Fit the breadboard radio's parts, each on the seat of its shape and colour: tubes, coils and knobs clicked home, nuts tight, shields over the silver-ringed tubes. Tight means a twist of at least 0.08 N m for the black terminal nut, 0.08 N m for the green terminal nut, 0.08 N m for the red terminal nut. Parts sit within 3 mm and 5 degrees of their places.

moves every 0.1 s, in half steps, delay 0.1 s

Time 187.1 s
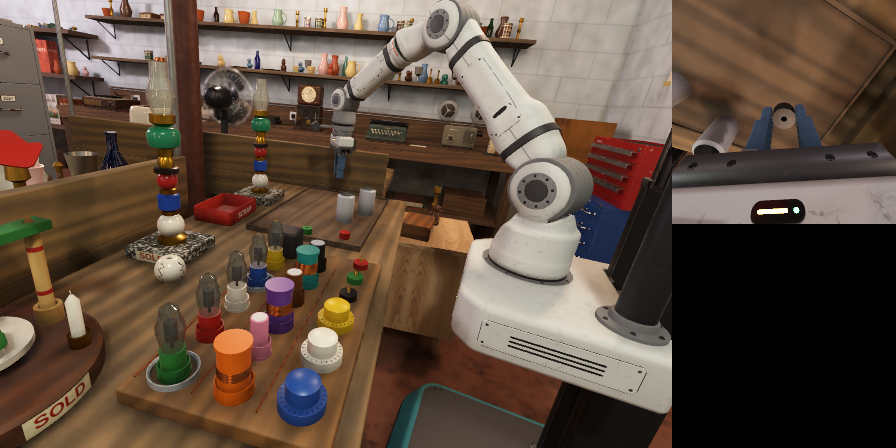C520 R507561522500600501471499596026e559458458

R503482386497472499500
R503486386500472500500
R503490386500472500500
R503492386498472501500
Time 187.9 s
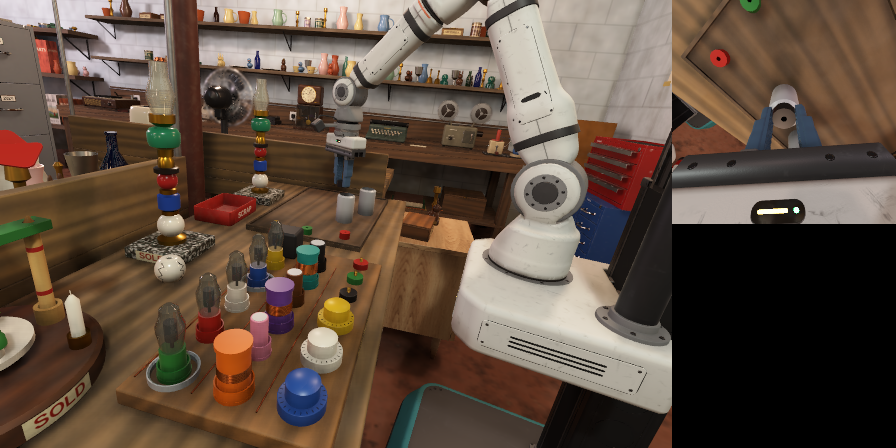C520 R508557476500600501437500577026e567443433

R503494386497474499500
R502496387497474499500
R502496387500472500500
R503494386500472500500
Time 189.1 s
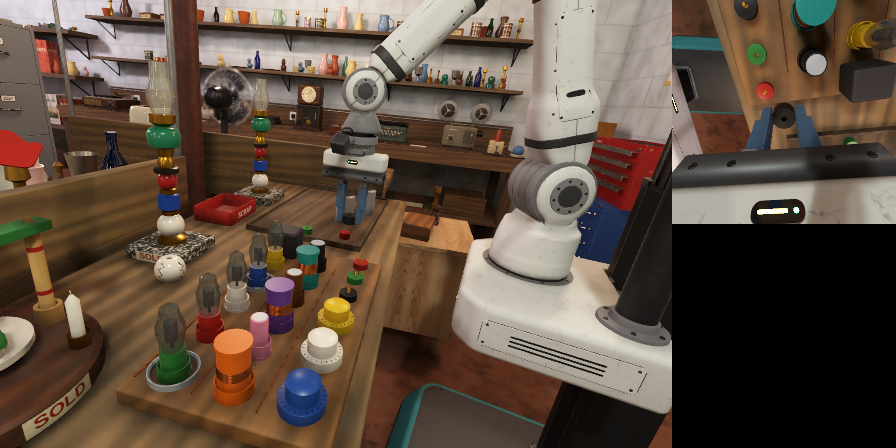C520 R509557403500600501404500527026e579435406

R500532392498472501500
R499538402498474501500
R498542415497478499500
R498538438497484499500
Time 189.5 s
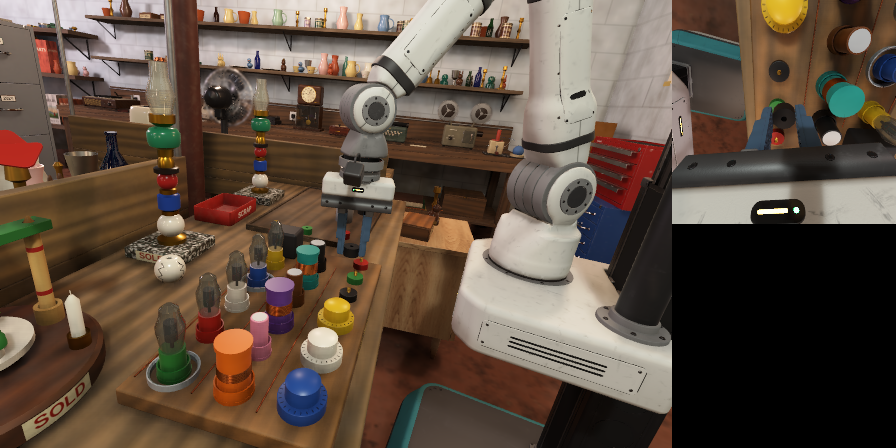C520 R510565381500600501400500508026e573437399

R500528461500488500500
R500516481
hold
hold
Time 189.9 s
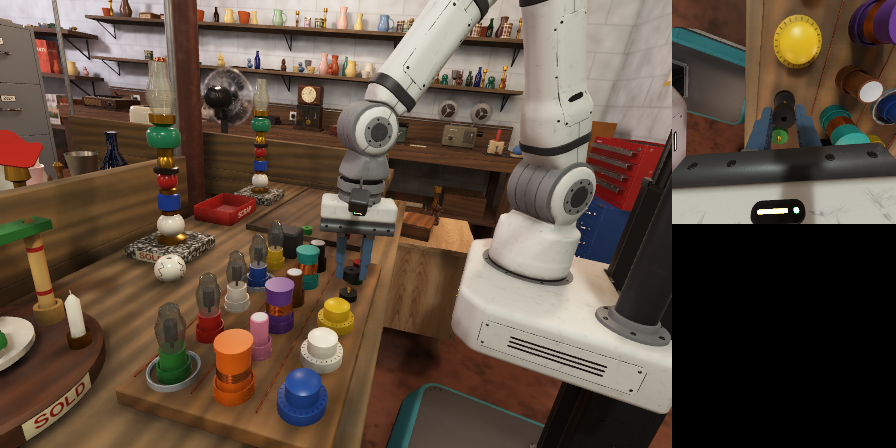C520 R510570374500600500400500500026e567440394

hold
R497508499
R497516499
R499520498
R500516500
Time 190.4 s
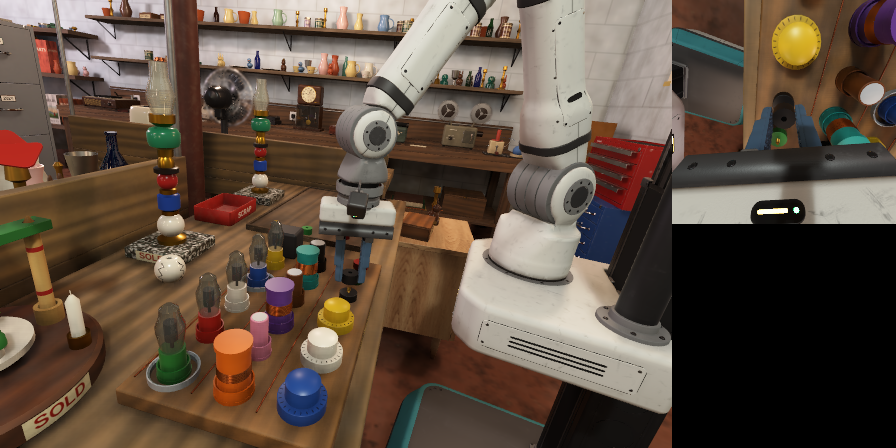C520 R509572374500600500400500501026e565440393

R500516500
R500516500500508500500
R500514500500546500500
R500514500500588500500
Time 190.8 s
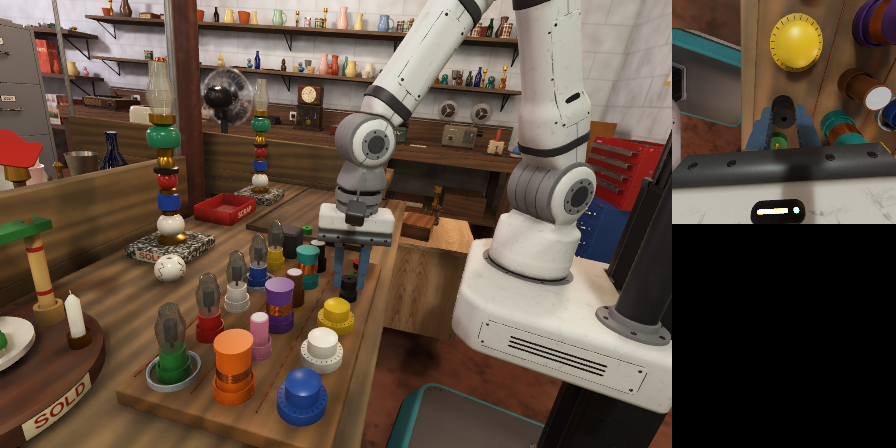C520 R509574374500600500400500502026e563441393

R502514499500608500500
R502514499500614500500
R502514499500614500500
R500504500500614500500
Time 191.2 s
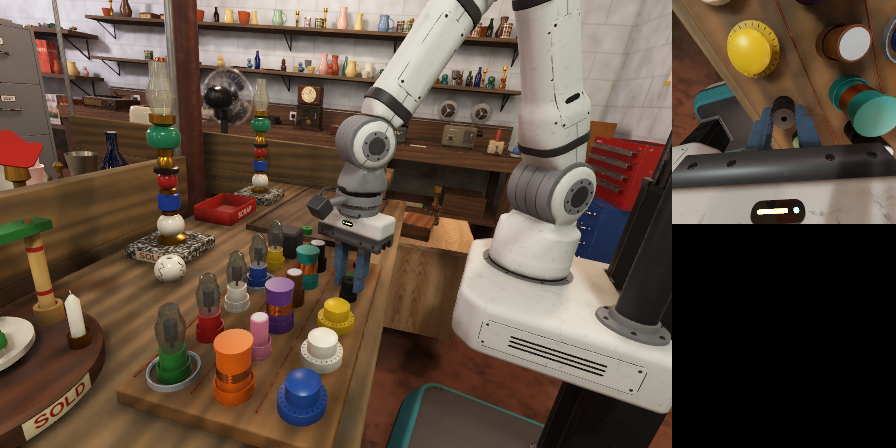C520 R510575374500600500426500567026e562442392

R500502500500614500500
R500502500500614500500
R499502498500614500500
R499502498500614500500
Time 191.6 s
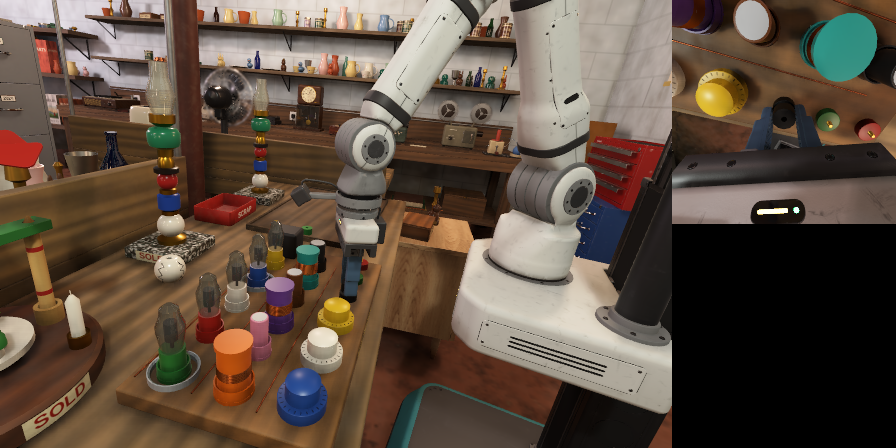C520 R510575374500600500499500600026e562442393

R499502498500614500500
R499502498502612499500
R499502498502612499500
R499502498500614500500
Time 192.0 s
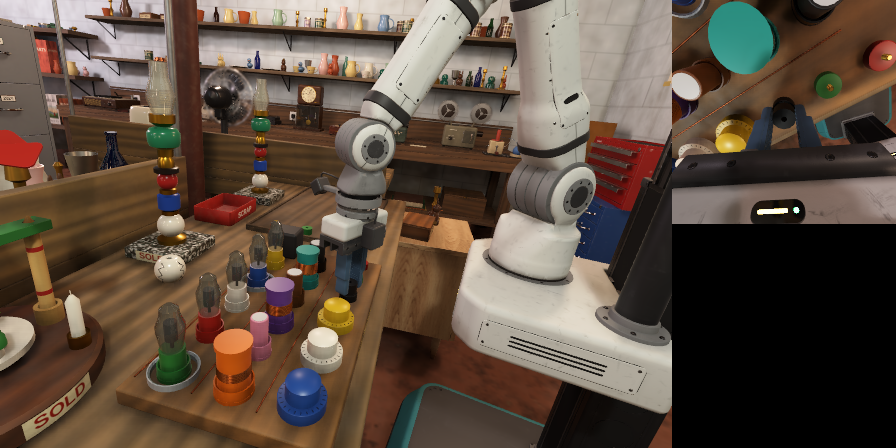C520 R510575374500600500572500569026e562442393

R499502498500614500500
R498502497502614499500
R498502497502614499500
R498502497500614500500
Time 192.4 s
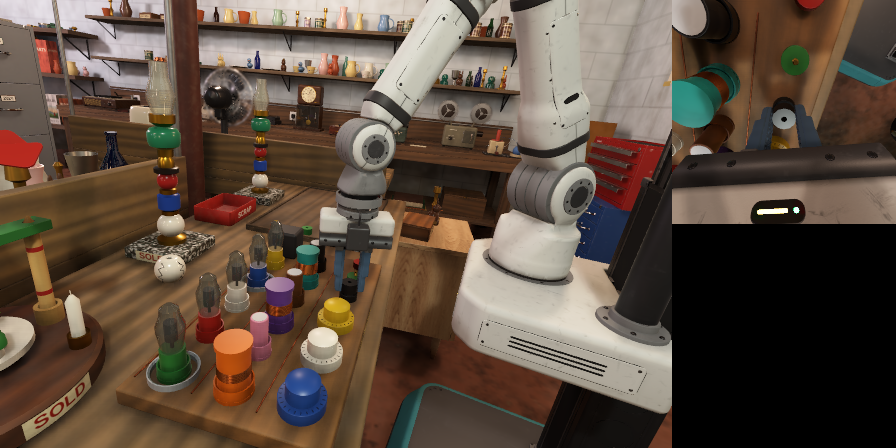C520 R510575374500600500600500493026e562442393

R498502497500614500500
R498502497500606500500
R496502498500568500500
hold
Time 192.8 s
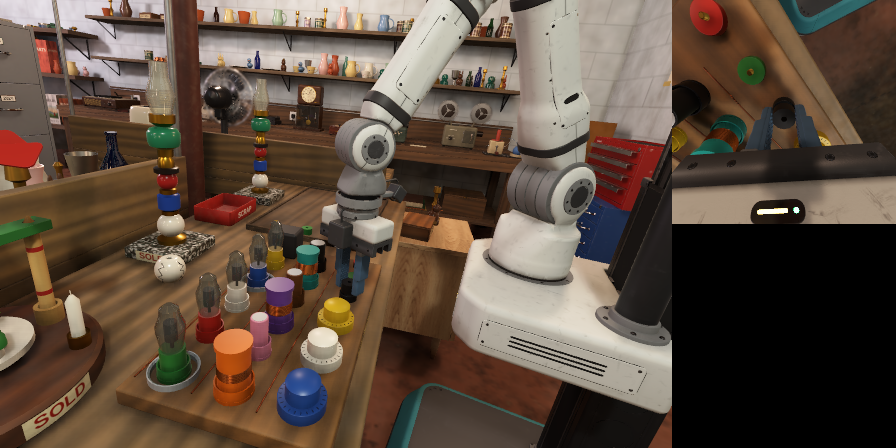C520 R510576374500600500564500423026e562442392

hold
hold
R496502498500500500510
R496502498500500500508
hold
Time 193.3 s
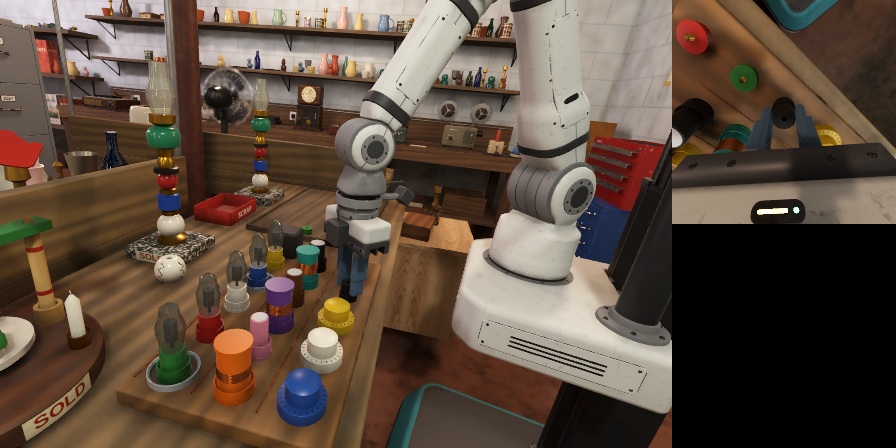C520 R510576374501600500555500416026e562442392

hold
hold
hold
R500498500500474500500
R500496500498430501500
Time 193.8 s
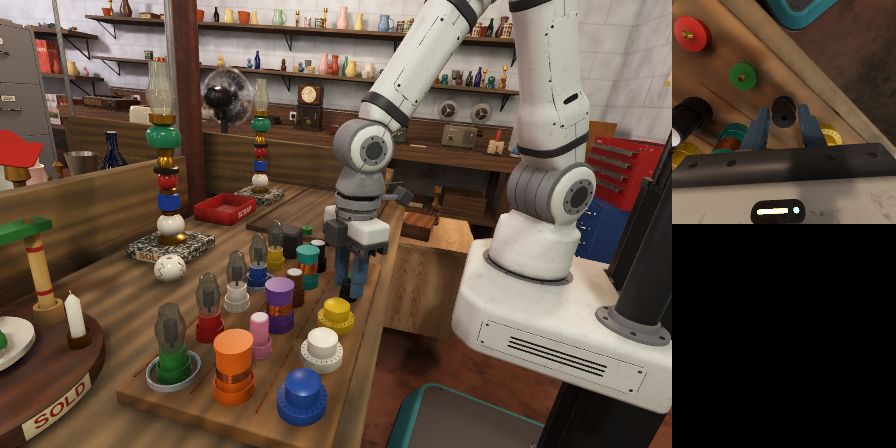C520 R509576374501600500555500416034e562442392

R500496500498400501500
R500498500500388500500
R500500500500386500500
R500500500500386500500
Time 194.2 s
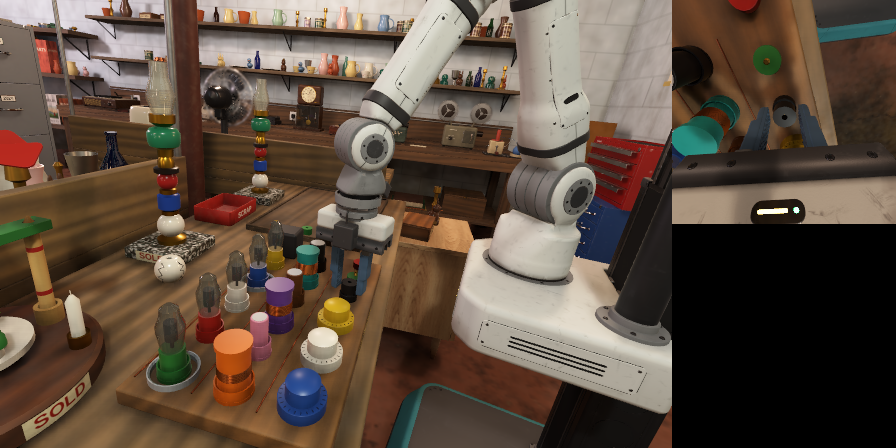C520 R509575374500600500594500465034e562442392

R501500502500388500500
R500500500500388500500
R500500500499386498500
R500500500499386498500
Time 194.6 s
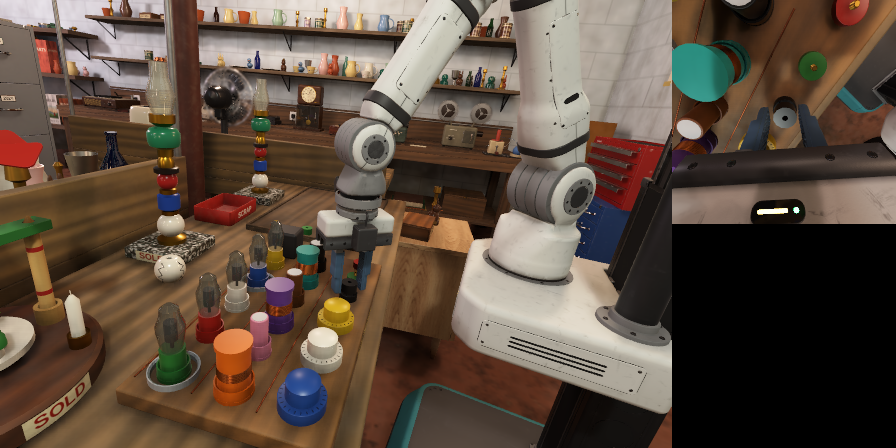C520 R509575374500600501589500545034e562442392

R500500500498386501500
R500500500498386501500
R500500500500386500500
R500500500500388500500
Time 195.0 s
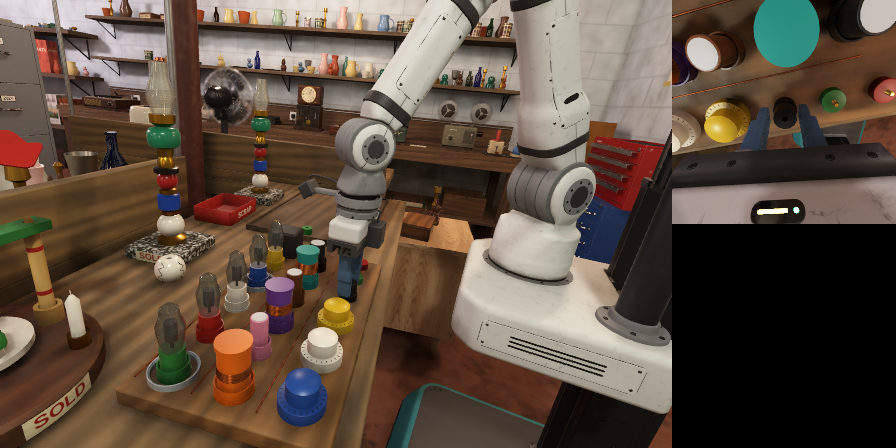C520 R509575374500600500527500596034e562442392

R502500499500388500500
R502498499500386500500
R500500500500386500500
R500500500500386500500
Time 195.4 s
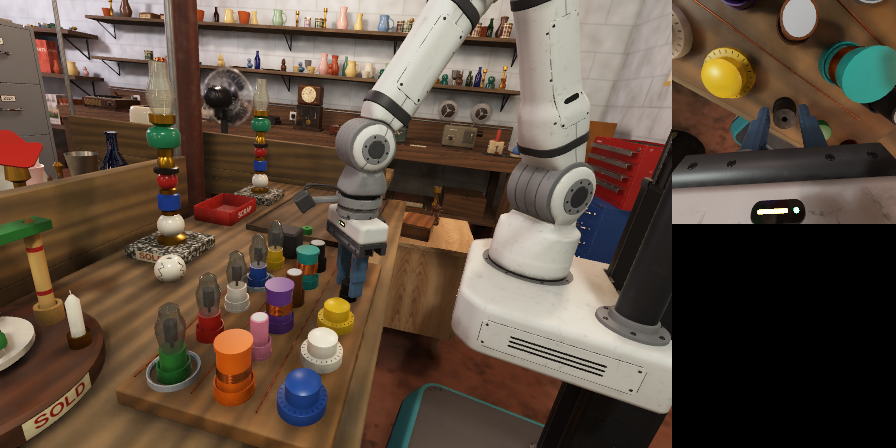C520 R510575374500600500447500585034e562442392

R500500500500386500500
R500500500500386500500
R500500500500388500500
R500500500500388500500
